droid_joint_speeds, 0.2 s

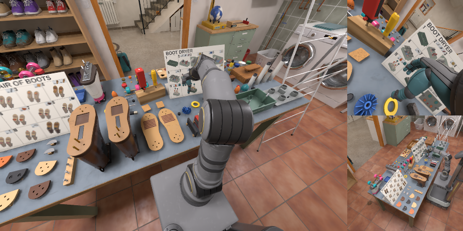R joints 7 4 -19 99 21 44 -31, 495 -144 144, 2 2 -100, 100 -9 1, 59, tips 13 3 104, 18 75 106, 3 75 105. Torso joints 384. Base. Head -22 50. Camera 11 130 552, 60 -24 -77, -37 -93 0

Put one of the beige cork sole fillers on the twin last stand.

[0.10, 0.19, 0.09, -0.12, 0.55, 0.25, -0.97, 0.27, 0.000, 0.000, 0.000, 0.000, 0.000, 0.000, 0.000, 0.000, 0.000, 0.000, 0.000, 0.000, 0.00, 0.00, 0.00]
